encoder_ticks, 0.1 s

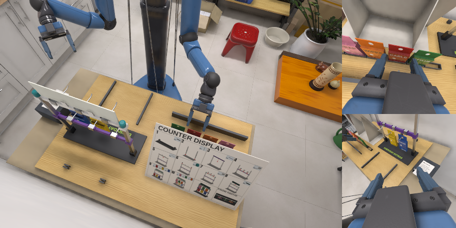R joints 48 -3 133 60 -108 -54, 417 -313 1112, 66 50 -56, 61 -79 0, 94. L joints 27 2 100 32 -60 -41, 581 351 953, 78 -13 -62, -16 -99 0, 68. Torso joints 762. Base. Camera 985 257 1763, -48 -4 -88, -18 98 5
2593,2009,3564,2733,820,1437,94,2350,2067,3181,2414,1369,1576,68,762,0,0,2048

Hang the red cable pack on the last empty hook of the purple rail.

2592,2009,3564,2732,820,1437,94,2343,2084,3146,2420,1385,1566,68,762,0,0,2048
